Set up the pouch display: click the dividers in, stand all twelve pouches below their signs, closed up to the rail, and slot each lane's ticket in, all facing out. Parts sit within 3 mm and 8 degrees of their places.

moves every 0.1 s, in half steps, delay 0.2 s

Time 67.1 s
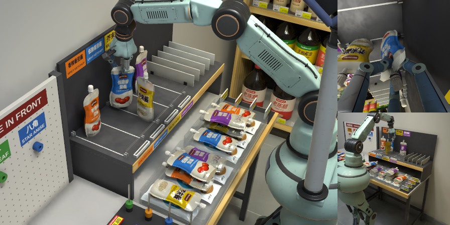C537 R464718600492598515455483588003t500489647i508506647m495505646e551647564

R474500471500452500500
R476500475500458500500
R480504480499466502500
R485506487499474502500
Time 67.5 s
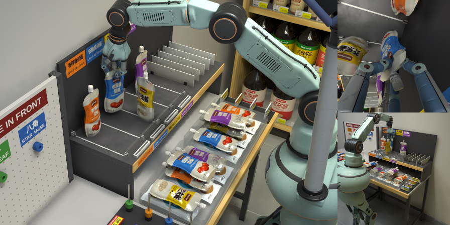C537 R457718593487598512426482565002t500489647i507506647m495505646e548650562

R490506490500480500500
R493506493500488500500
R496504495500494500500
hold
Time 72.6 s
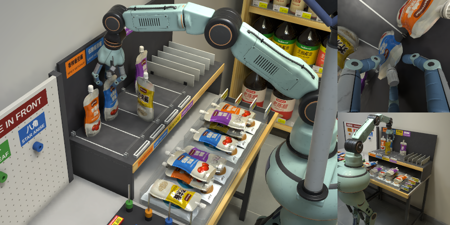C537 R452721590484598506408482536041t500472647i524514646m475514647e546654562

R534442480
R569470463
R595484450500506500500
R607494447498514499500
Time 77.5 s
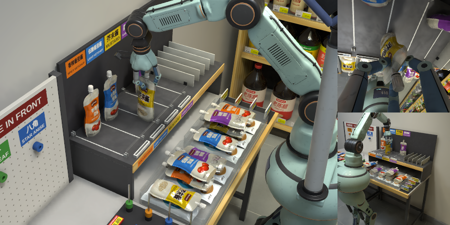C537 R487724590511599513566483573016t500486647i516509647m486508648e559636559

Rt500502499i493496499m505497499
Ri495497499m503498498
Rt500507497i492495496m509495495
Rt500511495i489494493m513492492
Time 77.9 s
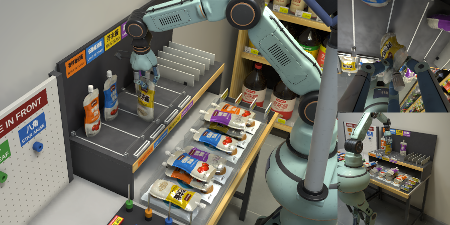C537 R487724590511599513566483573011t500489648i513508649m488507649e559636559

Ri489494493m513492493
hold
hold
R500500497i492495495
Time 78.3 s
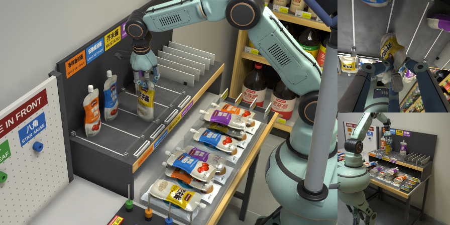C537 R487724590511599513566483573005t500492647i510506647m491506647e559636559

hold
R498500499
hold
R498500499
hold
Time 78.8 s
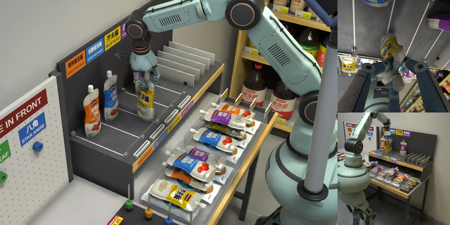C537 R487724590511599513566483573004t500492647i510506646m491506647e559636559

hold
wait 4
R500494500
R500486500500498500500
R498480503500492500500
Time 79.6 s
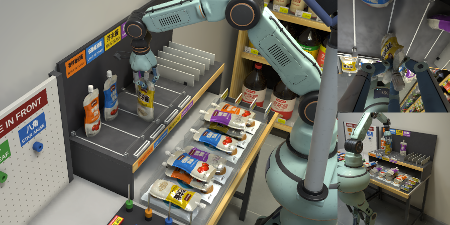C537 R487724590511599513566483573004t500492647i510505646m492507647e559636559

R495476506500486500500
R491476509500480500500
R489476512500472500500
R486482517500462500500
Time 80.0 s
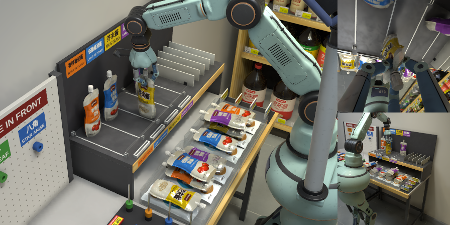C537 R486721590511599513562483577004t500491647i510505646m492506647e559635559

R484488523500454500500
R482496524500452500500
R482498522500452500500
R482498522502452501500
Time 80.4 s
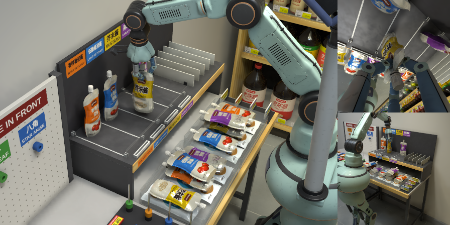C537 R483717594507599516539483590004t500491647i510505646m492506647e559636560

R481498523502450501500
R482500524500450500500
R482500524500450500500
R481498523500450500500
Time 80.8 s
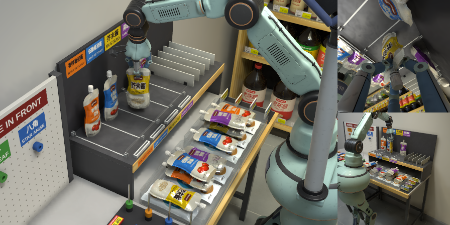C537 R479717599501598518504482598004t500491647i510505646m492506647e559637562

R482498522500450500500
R484498523500452500500
R484498523500452500500
R481498523502450501500
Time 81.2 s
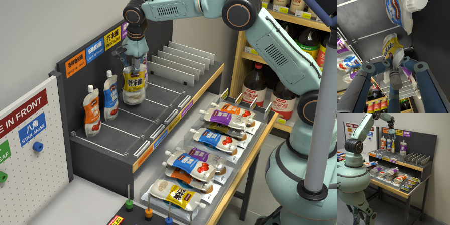C537 R475718604495598516467483593004t500491647i510505646m492506647e558639564

R479498522500450503500
R482498522500454500500
R483500520500456500500
R484502516500460500500
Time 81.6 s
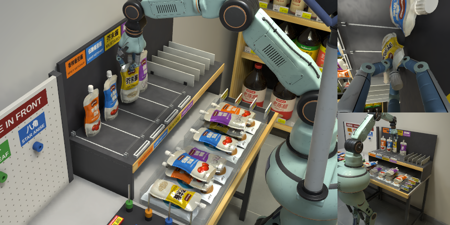C537 R470718609488598513436482575004t500491647i511504646m492506647e556642568

R488504513500466500500
R492506511500476500500
R493506507500484500500
R496504502500490500500
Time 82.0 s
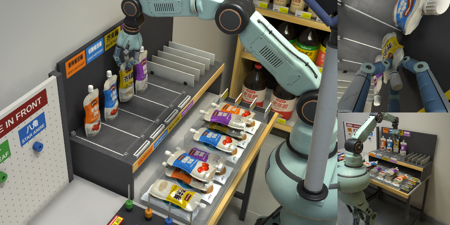C537 R467718612485598510417483553004t500491647i511504646m492506647e554646571

R499504502500494500500
hold
R500500500
hold
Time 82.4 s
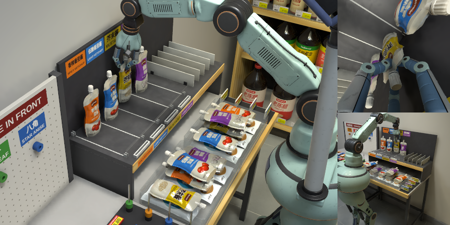C537 R466720613485599508413483546004t500491647i511504646m492506647e553648572

hold
hold
hold
hold
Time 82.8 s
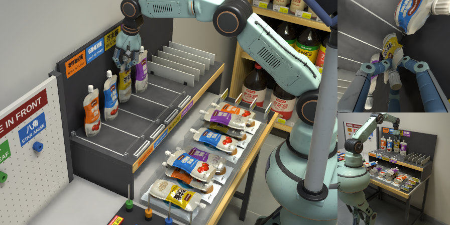C537 R466720613485599508413483545004t500491647i511504646m493506647e553649572

hold
hold
hold
hold
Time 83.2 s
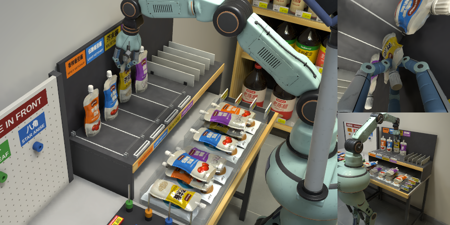C537 R466720613485599508413483545004t500491647i510504646m493507647e553649572

hold
hold
hold
hold
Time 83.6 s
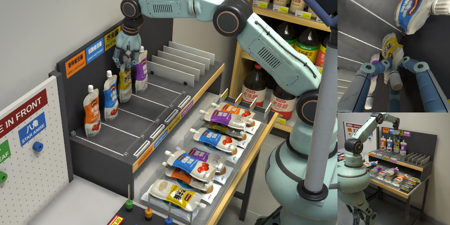C537 R466720613485599508413483545004t500491647i510504646m494507647e553649572

hold
hold
hold
hold
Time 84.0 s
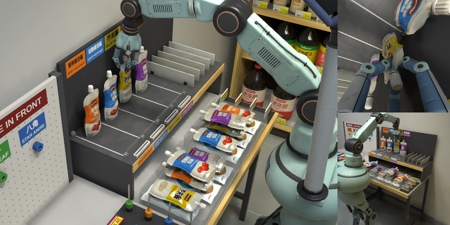C537 R466720613485599508413483545003t500491647i510504646m494507647e553649572

hold
R501500498500502500500
R502502497500506500500
R504504495500508500500
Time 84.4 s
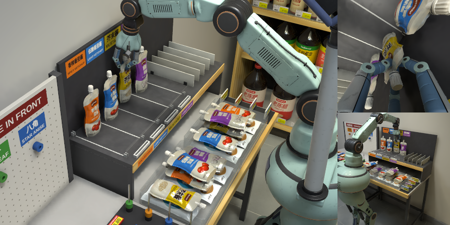C537 R466720613485599508413483545003t500491647i510505646m494507646e553649572

R505506496500508500500
R504510498
R501510498500502500500
R501508498500502500500
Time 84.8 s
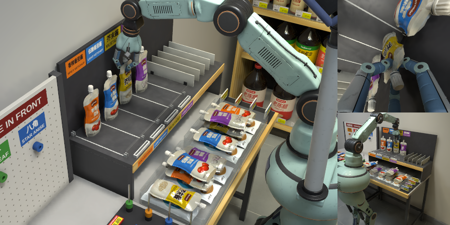C537 R466721613485599509415483549003t500491647i509506646m494507646e553648572

R500508500m506493496
R499504502t500503497i498499498m500496497
R498498503t500490499i508504500m490502500
R496498502t500482499i515508501m482507500
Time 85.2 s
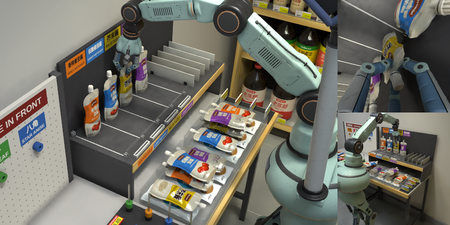C537 R466724613485599509416483551003t500491647i509505645m495507646e553648572

R495500504t500484499i516508502m482508501
R496500505t500489500m487506501
R496500505t500496500i504502500m495503500
Ri501501500m499501500
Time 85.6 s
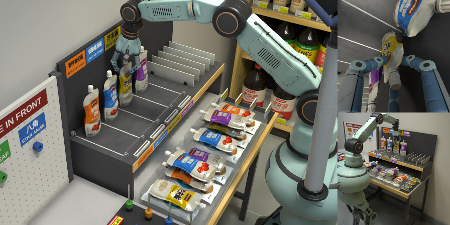C537 R465724613485599509416483551031t500475646i520512646m481511646e552649572

Rt500501500
hold
hold
hold
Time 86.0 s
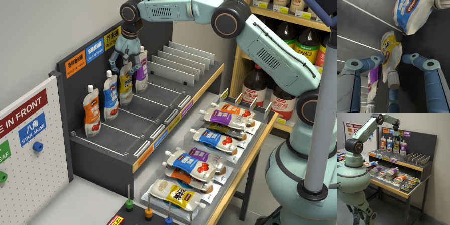C537 R465724614485599509416483551041t500471646i524514646m476514646e552650572

hold
hold
hold
hold
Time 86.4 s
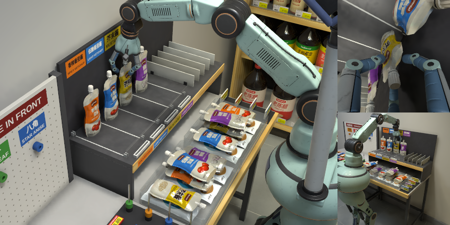C537 R465724614485599509416483551040t500472646i524514647m476514646e552650572

hold
hold
hold
hold
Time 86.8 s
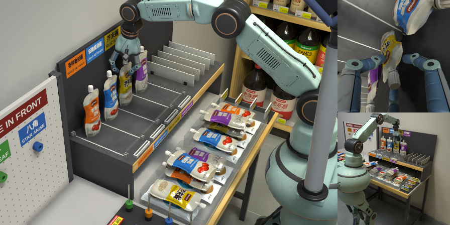C537 R465724614485599509416483551040t500472646i524514647m476514646e552650572

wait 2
R500494500
R500474500
R500450500
R500430500
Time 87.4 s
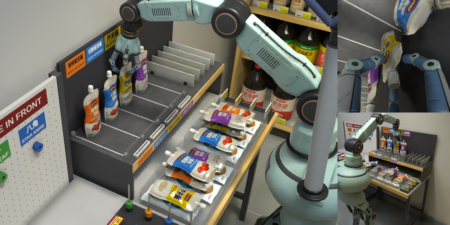C537 R465723614485599509416483551040t500472646i524514647m476514646e552650572

R505420496500498500500t500505500i496498500m503498500
R541440478501490498500
R580468457503482500500t500505500i496497500m504498500
R607488444504478498500t500503500i496498500m504498500
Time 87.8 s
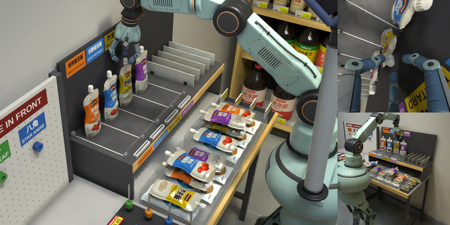C537 R465710614485598509415483551039t500473647i524514647m476514646e553648572

R616500445504474495500t500501500i499499500m500499500
R611516472505460494500t500504499i495497498m504497499
R600530505506448495500t500501500i499499500m502499500
R569544548507440493500t500503499i496498499m504498499
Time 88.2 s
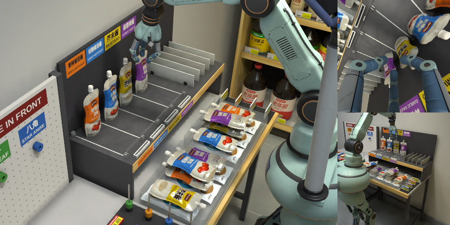C537 R486706603484598510408482536029t500478646i519511647m480512646e573626562

R540554581509434491500t500499501i501501501m500500501
R523560598510432493500
R519558600510434493500
R523560601510432493500
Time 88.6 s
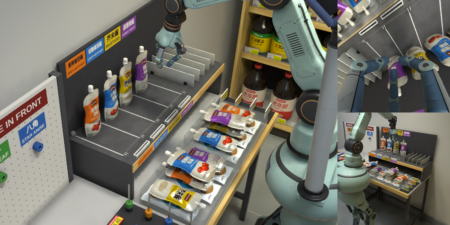C537 R502715612484598509401485492023t500480646i516510646m483510646e580622565

R523558598511432495500
R523558598511432495500
R521552591511438495500
R517546579511446495500
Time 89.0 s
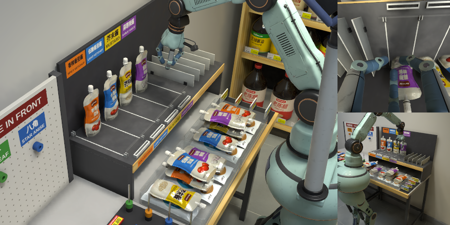C537 R506728634485599507418491444026t500479647i518511647m482511647e575630577

R516536561508458496500
R511526543507470497500
R506516526506482499500
R503508512503490500500
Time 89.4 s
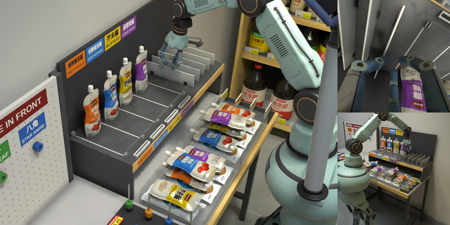C537 R510738651485599507446498416026t500479647i518511647m482511647e573640589

hold
hold
hold
hold
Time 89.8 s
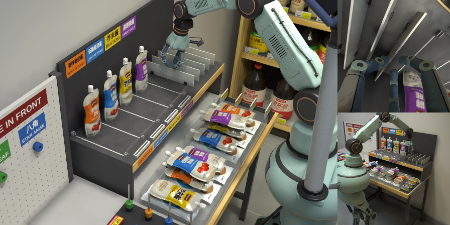C537 R511740654485598508454500411026t500479647i518511647m482511647e573642591

hold
R497498500
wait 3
R500514497
R499528494
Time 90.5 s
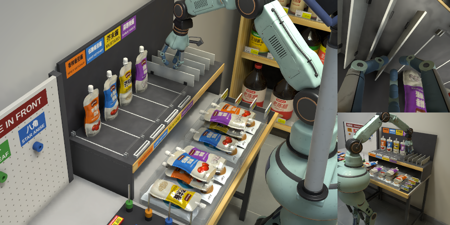C537 R510739654485598508454500411026t500479647i518511647m482511647e573642591

R498536496
R498538499t500502499i499499499m501499499
R500534500t500506498i494496497m507496497
R501526498t500505500i496498500m504497500
